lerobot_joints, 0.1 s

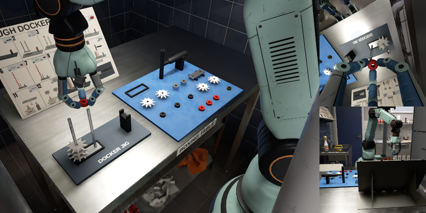R joints -23 12 96 -4 66 -7, 429 172 209, 0 -1 -100, 85 52 -1, 20, tips 0 -18 147, 16 10 146, -15 9 146. Torso joints 283. Base. Camera -13 423 598, 47 -60 -65, -76 -64 4
{"j1.pos": -22.7, "j2.pos": 11.9, "j3.pos": 96.1, "j4.pos": -3.9, "j5.pos": 65.6, "j6.pos": -7.3, "grip.pos": 14, "thumb_x.pos": 0.0, "thumb_y.pos": -17.9, "thumb_z.pos": 146.7, "index_x.pos": 15.8, "index_y.pos": 9.6, "index_z.pos": 146.2, "middle_x.pos": -15.4, "middle_y.pos": 9.3, "middle_z.pos": 146.0, "t1.pos": 283.0, "forward.pos": 0.0, "left.pos": 0.0, "turn_left.pos": 0.0}

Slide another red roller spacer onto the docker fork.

{"j1.pos": -25.3, "j2.pos": 15.2, "j3.pos": 91.5, "j4.pos": -3.7, "j5.pos": 66.7, "j6.pos": -4.9, "grip.pos": 4, "thumb_x.pos": 0.0, "thumb_y.pos": -14.9, "thumb_z.pos": 144.9, "index_x.pos": 10.9, "index_y.pos": 7.4, "index_z.pos": 144.2, "middle_x.pos": -11.3, "middle_y.pos": 6.8, "middle_z.pos": 144.3, "t1.pos": 283.0, "forward.pos": -0.1, "left.pos": 0.1, "turn_left.pos": 0.0}
